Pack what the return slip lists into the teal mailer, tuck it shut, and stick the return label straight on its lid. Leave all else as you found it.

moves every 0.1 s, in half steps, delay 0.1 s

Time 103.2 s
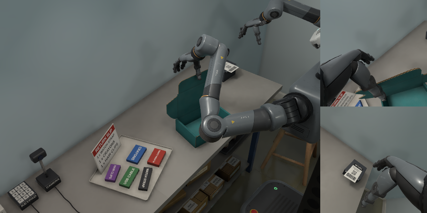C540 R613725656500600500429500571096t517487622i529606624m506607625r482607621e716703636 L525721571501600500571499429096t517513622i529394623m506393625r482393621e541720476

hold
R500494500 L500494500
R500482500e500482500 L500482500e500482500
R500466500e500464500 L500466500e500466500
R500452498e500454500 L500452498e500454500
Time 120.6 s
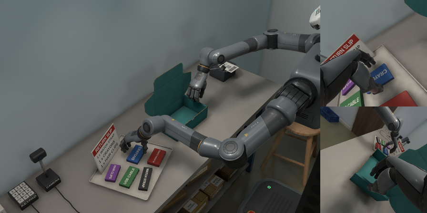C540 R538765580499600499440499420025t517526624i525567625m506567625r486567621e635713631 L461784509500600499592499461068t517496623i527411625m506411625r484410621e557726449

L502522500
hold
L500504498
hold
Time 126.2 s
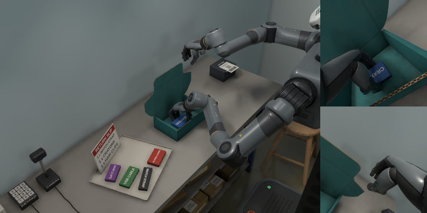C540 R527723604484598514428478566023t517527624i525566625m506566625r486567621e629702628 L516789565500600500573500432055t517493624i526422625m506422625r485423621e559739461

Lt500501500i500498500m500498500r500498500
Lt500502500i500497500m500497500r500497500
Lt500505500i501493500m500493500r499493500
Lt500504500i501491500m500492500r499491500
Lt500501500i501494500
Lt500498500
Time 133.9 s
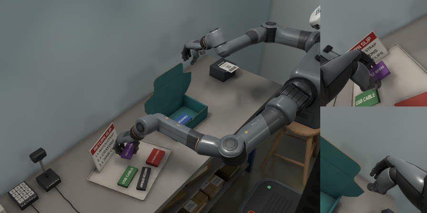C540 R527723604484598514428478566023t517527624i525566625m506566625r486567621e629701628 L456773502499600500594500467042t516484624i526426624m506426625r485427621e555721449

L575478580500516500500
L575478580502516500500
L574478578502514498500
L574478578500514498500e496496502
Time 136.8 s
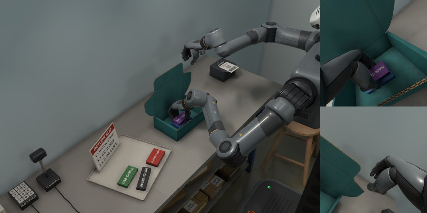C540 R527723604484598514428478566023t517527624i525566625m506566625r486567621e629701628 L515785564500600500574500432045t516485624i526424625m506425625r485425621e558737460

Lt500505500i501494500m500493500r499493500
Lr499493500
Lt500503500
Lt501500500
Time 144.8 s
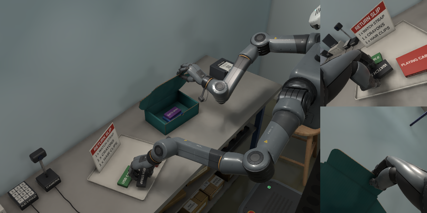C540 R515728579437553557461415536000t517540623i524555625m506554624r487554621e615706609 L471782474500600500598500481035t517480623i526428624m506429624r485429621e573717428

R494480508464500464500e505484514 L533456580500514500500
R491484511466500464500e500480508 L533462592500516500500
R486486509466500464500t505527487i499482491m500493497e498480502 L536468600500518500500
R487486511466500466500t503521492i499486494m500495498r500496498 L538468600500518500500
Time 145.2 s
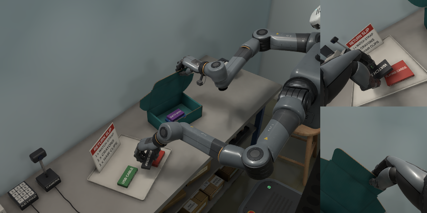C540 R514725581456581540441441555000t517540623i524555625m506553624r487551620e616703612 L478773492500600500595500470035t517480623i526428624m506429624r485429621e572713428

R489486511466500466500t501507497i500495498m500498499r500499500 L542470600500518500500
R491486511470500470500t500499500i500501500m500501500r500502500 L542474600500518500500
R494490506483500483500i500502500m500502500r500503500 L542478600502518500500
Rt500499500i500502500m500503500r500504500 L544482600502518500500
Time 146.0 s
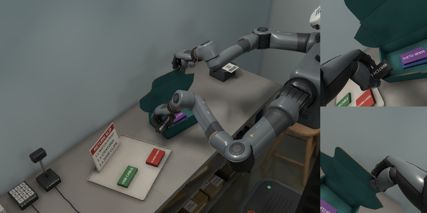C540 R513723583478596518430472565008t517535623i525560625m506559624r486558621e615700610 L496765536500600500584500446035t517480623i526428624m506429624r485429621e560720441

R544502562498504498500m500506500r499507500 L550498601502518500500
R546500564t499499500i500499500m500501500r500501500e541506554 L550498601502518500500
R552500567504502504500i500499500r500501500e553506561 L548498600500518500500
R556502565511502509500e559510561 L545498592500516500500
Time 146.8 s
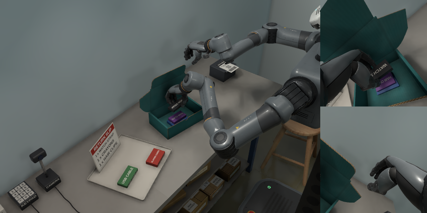C540 R529723604475594522432467566022t516528624i525566625m506566625r486566621e631703630 L511764568500600499572500431035t517480623i526428624m506429624r485429621e551730465

hold
L500504502500502500500
L496526500500508500500
L492550496502514500500
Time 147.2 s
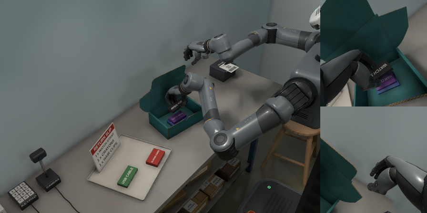C540 R528723604475594522432467566022t516528624i525566625m506566625r486566621e631703629 L511765568500600500571500430035t517480623i526428624m506429624r485429621e552730464

R500500498 L490564493502518500500
L490564493500516500500t500490499m500502500
L494548496500510500500
L500532498t500492499
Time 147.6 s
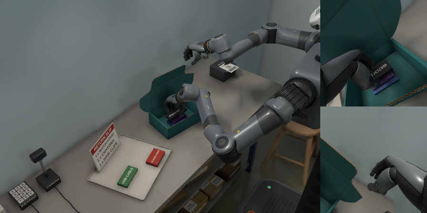C540 R528723604475594522432467566022t516528624i525566625m506566625r486566621e631703629 L509779566500600500563500422035t516479623i526428624m506428625r485429621e554732462

L502516500t500498500i500501500m500501500r500501500
Lt500501500i500499500m500500499r500499500
Lt500501500m500499500
Lt500502500i500498500m500498500r500498500
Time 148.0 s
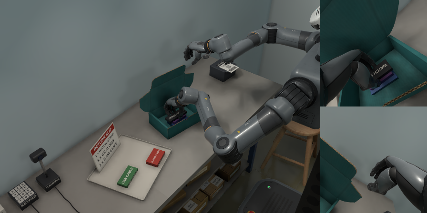C540 R529723604475594522432467566022t516528624i525566625m506566625r486566621e631703629 L509781566500600501562501421037t516481624i526427624m506428624r485428621e555734462

Lt500503500i500497500m500497500r500497500
Lt501505500i500495500m500494500r499494500
Lt501505500r499494500
Lt501504500
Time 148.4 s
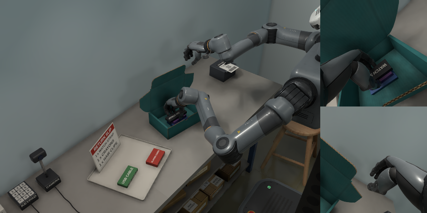C540 R528723604475594522432467566022t516528624i525566625m506566625r486566621e631703629 L509782566500600500562500421045t517484624i526423624m506423625r485424621e555734462

Lt500501500
hold
Lt500499500
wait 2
L500456498
L498418496500502500500t500497500i500502500m500503500r500503500e481460491
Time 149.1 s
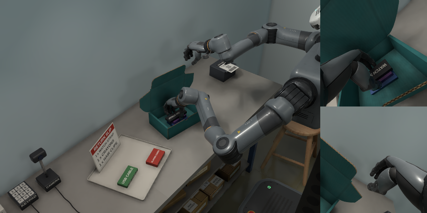C540 R528723604475594522432467566022t516528624i525566625m506566625r486566621e631703629 L509781566500600500562500421048t517486624i526422624m506421625r485421621e555734462

L491422488500514500500t500495500i500505500m500505500r500505500
L487450481498528500500m500505500
R500500498 L481472479498542500500t500495500i500504500m500505500r500505500
L479488477500554500500t500499500i500501500m500501500
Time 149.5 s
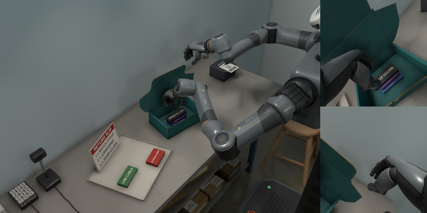C540 R529723604475594522432467566022t516528624i525566625m506566625r486566621e631703629 L507766564500600500550500413039t517481624i526426624m506426625r485426621e551725459

L477496475500560500500t500495499i500502500m500501500
L476500473500560500500t500499500m500501500
L476502471500560500500t500496500i500502500m500502500
L476502471500558500500t500489498i500506499m500504499
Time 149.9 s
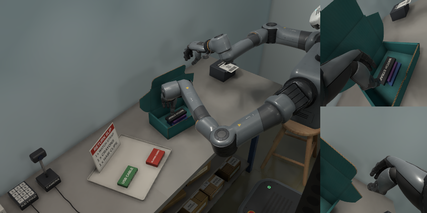C540 R528723604475594522432467566022t516528624i525566625m506566625r486566621e631703629 L502766559500600500514500401034t517478623i526428624m506428625r485428621e549719458

L476502473498560500500t500498500i500501500m500501500
L476504471498560500500t500503500
L474504471500560500500
L474502471500560500500m500499500
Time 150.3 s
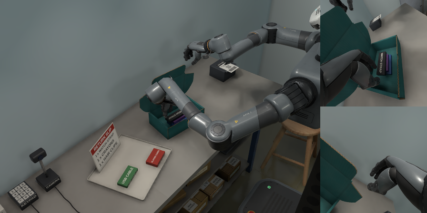C540 R528723604475594522432467566022t516528624i525566625m506566625r486566621e631703629 L497766552500600500471500404028t517474623i526430624m506430624r485428621e546718465

L474502473498560502500
L476506473498558502500
L479522477498548502500
L485538483498536500500
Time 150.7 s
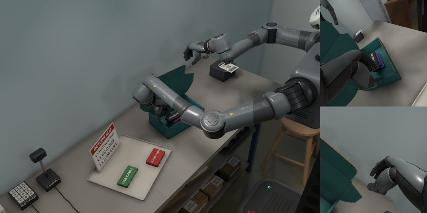C540 R528723604475594522432467566022t516528624i525566625m506566625r486566621e631703629 L491768546500600500429500429032t517478623i526429624m506429624r485428621e542717478

L491542490498520500500
L496536496
L500526500
L502518500t500498500i500502500m500502500r500503500
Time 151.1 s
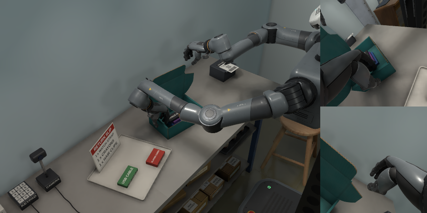C540 R528723604475594522432467566022t516528624i525566625m506566625r486566621e631703629 L489776544500600500421500439032t517478623i526429624m506429624r485428621e542717487

L500508500t500496500i500504500m500505500r500505500
hold
Lt500497500i500504500m500505500r500505500
L500500500t500497500i500504500m500505500r500505500
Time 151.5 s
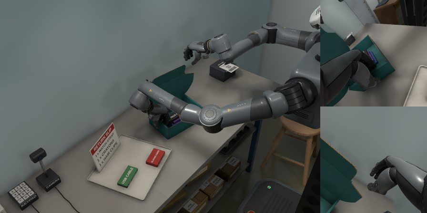C540 R528723604475594522432467566022t516528624i525566625m506566625r486566621e631703629 L489777544500600499421499438025t517474623i525433624m506433624r486433621e542718488

Lt500497500i500504500m500505500r500505500
Lt500497500i500504500m500505500r500505500
Lt500497500i500504500m500505500r500505500
Lt500497500i500504500m500505500r500505500
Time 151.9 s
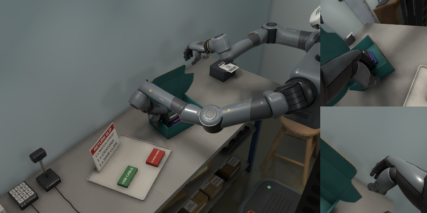C540 R528723604475594522432467566022t516528624i525566625m506566625r486566621e631703629 L489778544500600499421499438016t517471623i525438624m506439625r486439621e542718488

Lt499496500i500504500m500505500r500505500
Lt499496500i500504500m500505500r500505500
Lt500496500i500504500m500505500r500505500
Lt500501500i500504500m500500499r500501500
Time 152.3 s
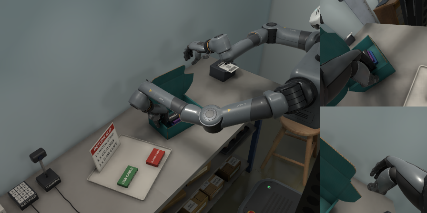C540 R528723604475594522432467566022t516528624i525566625m506566625r486566621e631703629 L489777544500600500421499438008t517468624i524443624m506444625r487445621e542718488

Li500505500m500499499
Lt500498499m500501499r500502499
Lt501489497i500503498m500504499
Lt502481495i500506497m500507498r500503499
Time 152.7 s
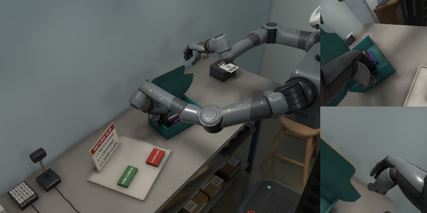C540 R528723604475594522432467566022t516528624i525566625m506566625r486566621e631703629 L489777544500600499421499438008t517469624i524446625m506445624r487446621e542718488

Lt503476492i499509495m500507497r500503499
hold
Lt502479493i499510496m500507497
Lr500504499
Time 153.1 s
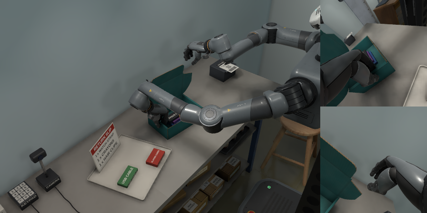C540 R528723604475594522432467566022t516528624i525566625m506566625r486566621e631703629 L489778544500600500421499439004t517466623i524445624m506446625r487446621e542718488

hold
hold
R506500504504498504500 L506500500500496500500
R512500507506496506500 L516500497500490500500
R519500509506494508500 L528500494500484500500
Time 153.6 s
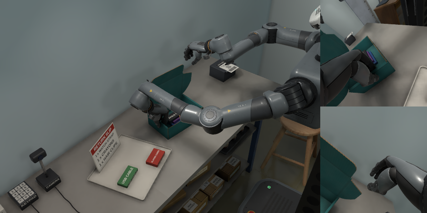C540 R529723604473593524432464564022t516528624i525566625m506566625r486566621e632703630 L490777544499600500422499437004t517466623i524445624m506446625r487446621e542718487

R519500509506494508500 L536500494500478500500
R518500507506494508500 L540500496500476500500
R514500507506496508500 L540500496500476500500
R510502505504498504500 L532500496502482500500e513498447
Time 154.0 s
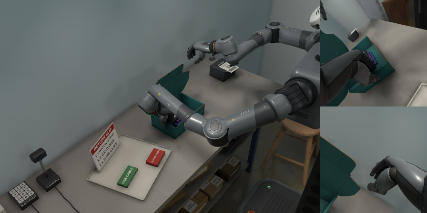C540 R532723606467591526432458560022t516528624i525566625m506566625r486566621e637705634 L497777543499600499432499427004t517466623i524445624m506446625r487446621e545722473

L522500499502488500500
R500500500 L510500499500494498500
L502500500
hold
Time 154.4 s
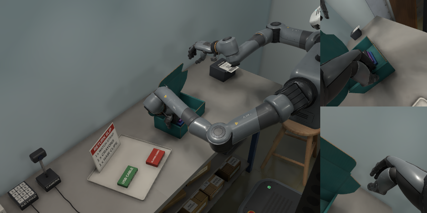C540 R533723606466590528432456558022t516528624i525566625m506566625r486567621e639705635 L502777542499600499439499421004t517466623i524445624m506446625r487447621e547721465

hold
R463500486502488502500
R426502468504478502500
R423502444502484502500e446490459
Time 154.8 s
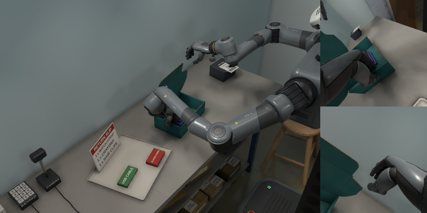C540 R528723604464589527429455554022t516528624i525566625m506566625r486567621e637705634 L502777543499600499439499421004t517466623i524445624m506446625r487447621e547721466

R436500427e437486447
R446498423
R450498427
R452498431 L502500500t502480493m500508496r500504498
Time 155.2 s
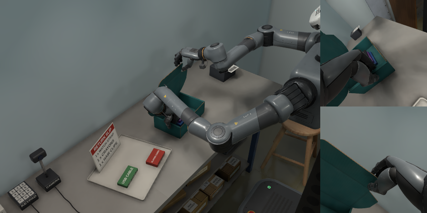C540 R515724590462589525427455551022t516528624i525566625m506566625r486567621e625703623 L502777542500600499439499421004t517466623i524445624m506446625r487447621e547721466

R456498438
R474500461
R493500486
hold
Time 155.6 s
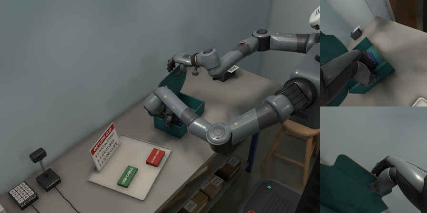C540 R507724579463589525427455551022t516528624i525566625m506566625r486567621e616703611 L502777542500600499439499421004t517466623i524445624m506446625r487447621e547721465

Rt500503500i500497500m500497500r500498500
Rt500506500i499494500m500495500r500496500
Rm500495500r500496500
Rt500505500i499494500m500495500r500496500
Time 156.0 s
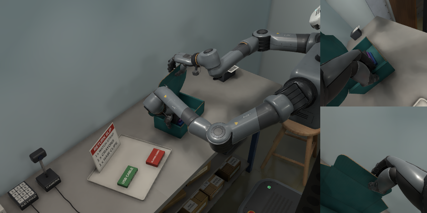C540 R507724579462589525427454551017t516530624i525563625m506563625r486565621e616703611 L502777542500600499439499421004t517466624i524445624m506446625r487447621e547721465

Rt500505500i499494500m500495500r500496500
Rt500505500i499494500m500495500r500496500
Rt500505500i499493500m500495500r500496500
Rt500505500m500495500r500496500
